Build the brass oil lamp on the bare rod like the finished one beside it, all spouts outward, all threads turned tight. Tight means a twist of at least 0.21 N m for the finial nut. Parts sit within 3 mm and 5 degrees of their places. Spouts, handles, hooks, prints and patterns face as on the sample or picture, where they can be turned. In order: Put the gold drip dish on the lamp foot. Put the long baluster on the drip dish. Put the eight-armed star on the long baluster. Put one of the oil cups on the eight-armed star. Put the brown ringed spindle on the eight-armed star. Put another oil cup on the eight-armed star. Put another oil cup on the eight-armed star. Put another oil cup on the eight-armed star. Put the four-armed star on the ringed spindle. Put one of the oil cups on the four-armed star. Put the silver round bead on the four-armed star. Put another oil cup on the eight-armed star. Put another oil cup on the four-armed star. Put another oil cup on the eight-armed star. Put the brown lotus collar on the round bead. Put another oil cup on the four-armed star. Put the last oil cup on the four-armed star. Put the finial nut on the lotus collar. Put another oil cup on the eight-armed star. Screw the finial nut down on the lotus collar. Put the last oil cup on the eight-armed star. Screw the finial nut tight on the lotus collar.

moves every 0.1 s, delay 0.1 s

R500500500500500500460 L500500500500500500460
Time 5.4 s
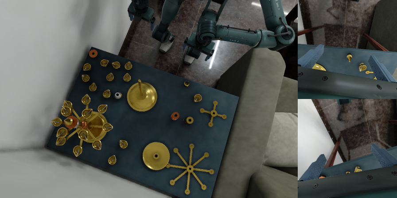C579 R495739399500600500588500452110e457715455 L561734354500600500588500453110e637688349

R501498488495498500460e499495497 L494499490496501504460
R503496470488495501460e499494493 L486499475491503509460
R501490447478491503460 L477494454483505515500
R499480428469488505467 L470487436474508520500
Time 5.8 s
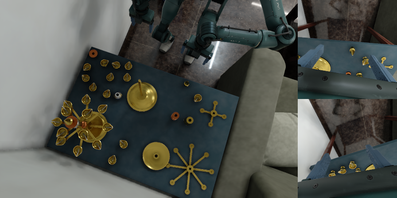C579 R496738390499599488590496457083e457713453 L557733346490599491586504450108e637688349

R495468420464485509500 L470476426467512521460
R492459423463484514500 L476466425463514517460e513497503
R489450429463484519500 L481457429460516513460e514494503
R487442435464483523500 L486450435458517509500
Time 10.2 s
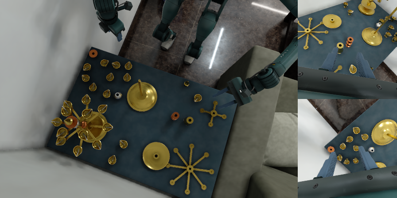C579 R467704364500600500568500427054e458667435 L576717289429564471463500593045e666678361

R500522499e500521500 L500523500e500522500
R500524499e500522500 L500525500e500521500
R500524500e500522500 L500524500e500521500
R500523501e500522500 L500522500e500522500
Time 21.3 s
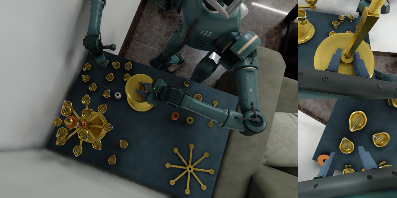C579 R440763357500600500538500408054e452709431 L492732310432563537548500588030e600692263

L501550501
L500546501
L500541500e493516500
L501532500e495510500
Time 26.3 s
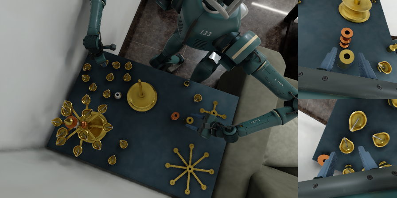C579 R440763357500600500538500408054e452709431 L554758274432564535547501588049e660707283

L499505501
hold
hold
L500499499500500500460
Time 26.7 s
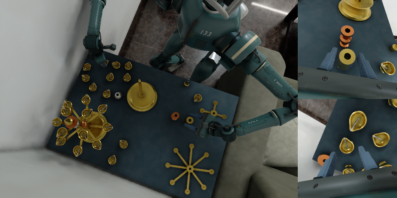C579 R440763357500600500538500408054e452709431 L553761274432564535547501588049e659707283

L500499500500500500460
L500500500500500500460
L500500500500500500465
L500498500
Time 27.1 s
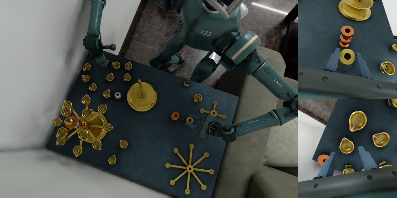C579 R440763357500600500538500408054e452709431 L554761274432564535547501588035e659707283

L499490500
L498477500
L495462502
L490451505
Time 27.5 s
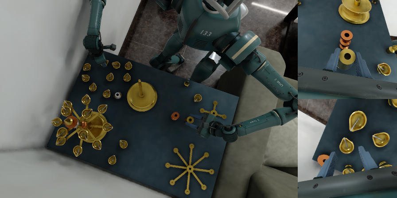C579 R440763357500600500538500408054e452709431 L553754274432565535547501588035e659707283

L484444508
L480443510
L476443512
L474444513e476489482
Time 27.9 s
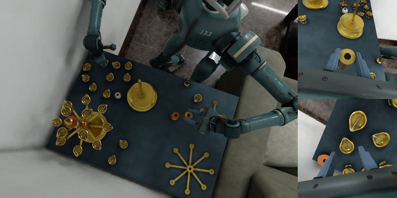C579 R440763357500600500538500408054e452709431 L544727279433565535547501588035e654705278

L473445514e471484482
L472447515e469481482
L471447516e466476484
L470447517
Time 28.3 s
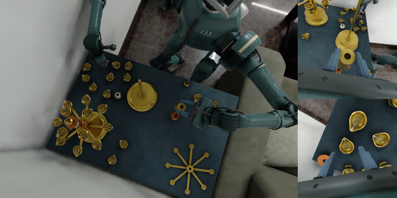C579 R440763357500600500538500408054e452708431 L534707285433565535547501588035e644699272

L469449517
L467451519
L463454522
L460459524
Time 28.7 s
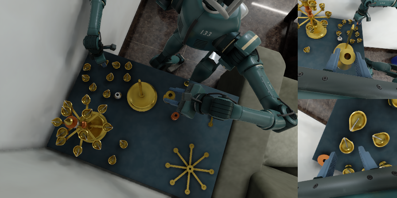C579 R440763357500600500538500408054e452709431 L520685293433565536547501588035e626687267

L456466526e456469506
L454473527e456471510
L457487526e461479510
L463500522500500502500
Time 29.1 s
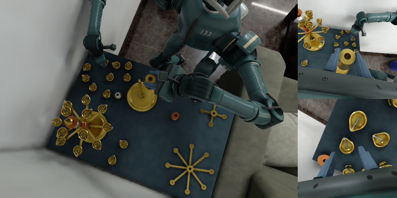C579 R440763357500600500538500408054e452709431 L501671305433565536547501588035e605673269

L477510514
L490515506
L498510501
L500503499
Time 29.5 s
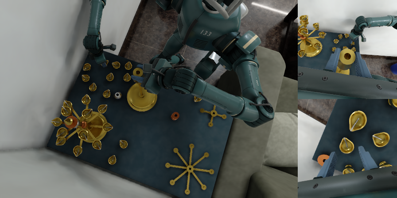C579 R440763357500600500538500408054e452709431 L492676311432564536547501588035e596671271

hold
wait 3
L501500500
hold
hold
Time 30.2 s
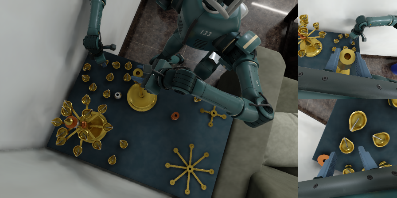C579 R440763357500600500538500408054e452709431 L492676311432564536547501588035e596671271

hold
L501506500
L501514501500499499500
L500518500
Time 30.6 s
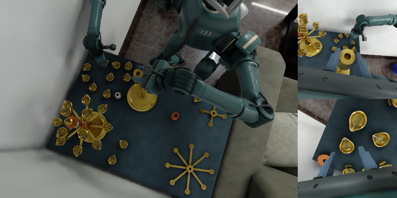C579 R440763357500600500538500408054e452709431 L492680311432564535547501588035e597672270

L500519500
L500524500
L500529500
L501539500
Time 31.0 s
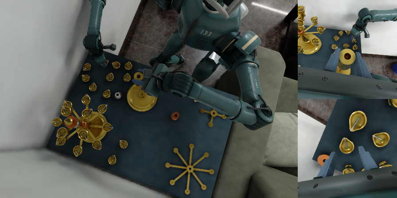C579 R440763357500600500538500408054e452709431 L492689311432565535547501589035e598675269

L501549500500501500500e506517493
L500552500e505516494
L500552500
L501553500
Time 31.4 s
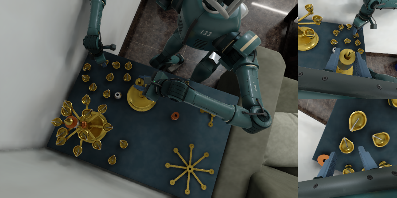C579 R440763357500600500538500408054e452708431 L492710311432564536547501588035e600682266

L501553500
L500550500
L500546500
L501535500e496511499
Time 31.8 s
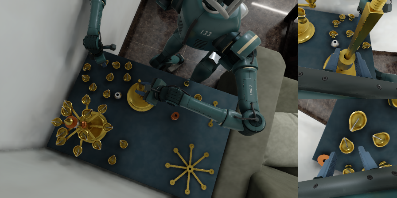C579 R440763357500600500538500408054e452708431 L492733311432564535547501588035e599691264

L501525500
L501516500
L500511500
L500506500
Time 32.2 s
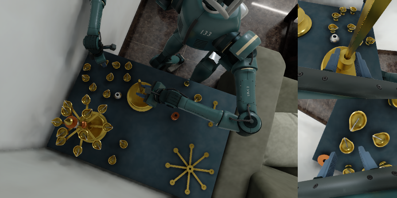C579 R440763357500600500538500408054e452709431 L492744311432564535547501588035e598696263

hold
hold
hold
L500499500501500500514
hold
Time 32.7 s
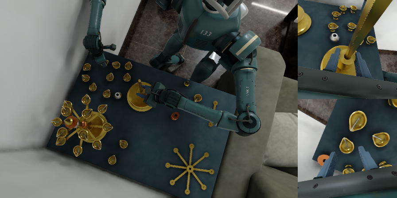C579 R440763357500600500538500408054e452709431 L492745311432564536547501588035e598696263

hold
hold
L504497498
L511490495
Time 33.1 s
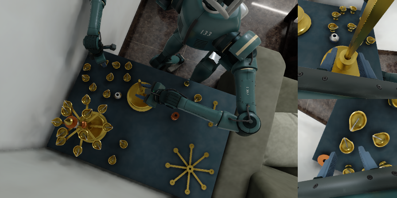C579 R440763357500600500538500408054e452709431 L492744311432564536547500588049e598697263

L521485486500499500500
L531485473500498500500
L536489463500497500500
L538496455500496500500
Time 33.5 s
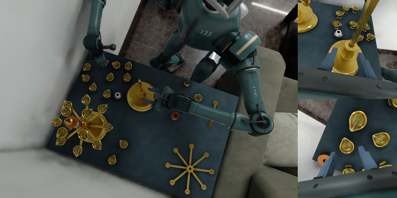C579 R440763357500600500538500408054e452709431 L503738302431564534545501589049e610697263

L537502451500495500500e548510509
L536506449500494499500e542508511
L535509449500495499500e535509512
R500501500 L534511448500495500500e531509513
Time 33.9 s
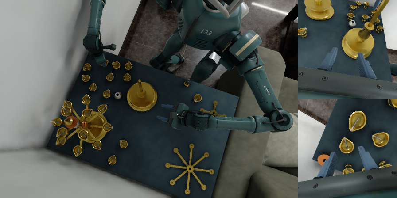C579 R440763357500600500538500408054e452708431 L519739280429564529538500593049e631701266

L534510447500495500500
L533509448500495500500
L532509447500494500500
L533509446499494499500
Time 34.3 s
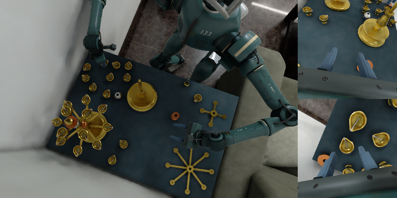C579 R440763357500600500538500408054e452709431 L533743257426564523530500595049e643705271

L533509447499495499500
L533511446500495500500
L531514448500495500500
L531517449500494500500
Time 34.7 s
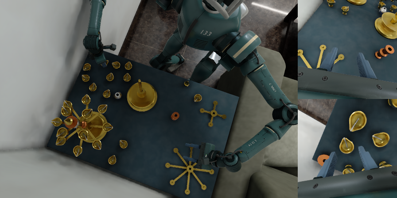C579 R440763357500600500538500408054e452709431 L548748233425564517523500597049e646706273

L527523453500495499500
L520529459499496499500e482503490
L511530471499497500500
L503524484499498500500
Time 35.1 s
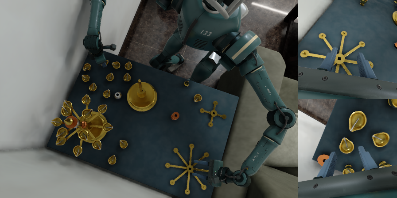C579 R440763357500600500538500408054e452708431 L558760212424564512516501599049e638708269

L499517495
L498507499
hold
hold
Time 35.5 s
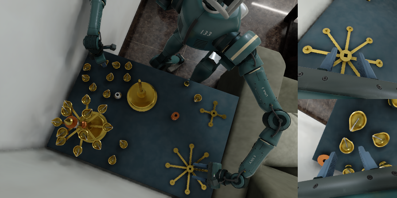C579 R440763357500600500538500408054e452708431 L558764211424564511515501599049e636710268

hold
L497507500
L494515500
L493518501
L494517501500499500500
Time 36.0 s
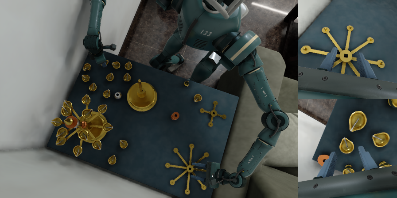C579 R440763357500600500538500408054e452708431 L556767211424564511515501599049e634711268

L495515501
L496513500
L498508500
hold
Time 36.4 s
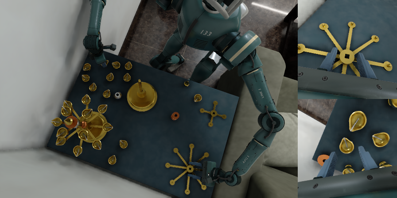C579 R440763357500600500538500408054e452708431 L554774211424564511514501599049e632713267

hold
L500500500500500500460
L500500500500500500460
L500500500500500500460
L500500500500500500460
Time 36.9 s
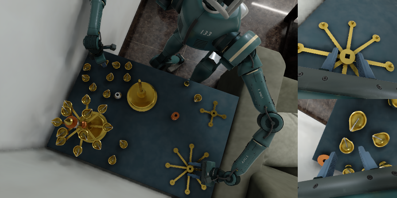C579 R440763357500600500538500408054e452708431 L554775211424564511514501599036e632714267

hold
hold
L500498500
L500490500
L499479501
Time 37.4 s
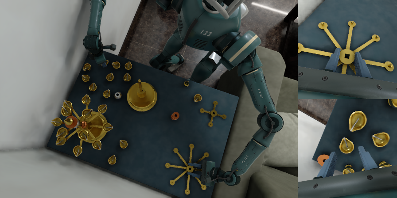C579 R440763357500600500538500408054e452708431 L554775212424564511514501599035e632714267

L494464506
L490454513500501501500
L484450521
L480450526501502501500
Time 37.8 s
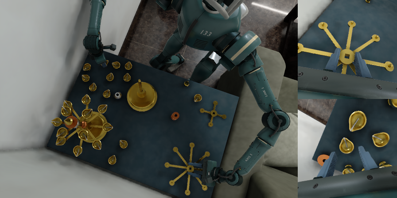C579 R440763357500600500538500408054e452708431 L551759215424564511515501599035e638708269

L476451530
Re499500500 L475454531e505487503
L475455533500501501500
L476456533500502501500
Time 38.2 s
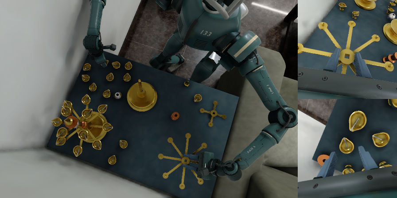C579 R440763357500600500538500408054e452708431 L541739229424564513516500599035e641703270

L475456533500502501500
L475457534500502500500
L475456534
L476455535500502501500
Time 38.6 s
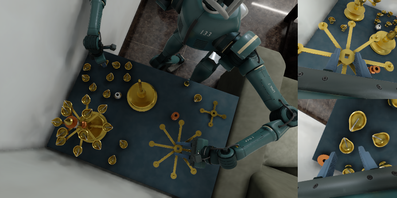C579 R440763357500600500538500408054e452708431 L531723242425564514519500598035e638700269

L477457535
L477457536500501501500
L477459538500501501500e483478498
L477462540500502501500
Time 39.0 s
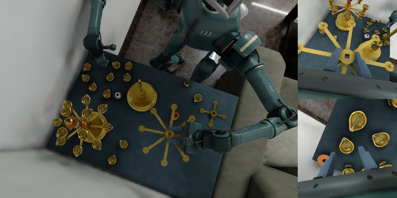C579 R440763357500600500538500408054e452708431 L520702260425564516521501598035e630690267

L476466542
L475471544
L474475548500502501500
L474481549e474476504
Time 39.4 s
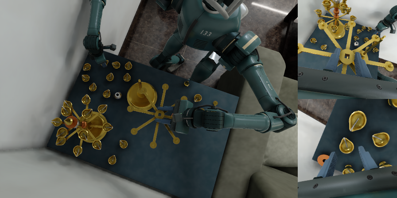C579 R440763357500600500538500408054e452708431 L511689276425564517522501598035e622683267

L473486550500502501500e472475506
L473492550e471478507
L476502545e473483507
L480510538500501500500e477488506
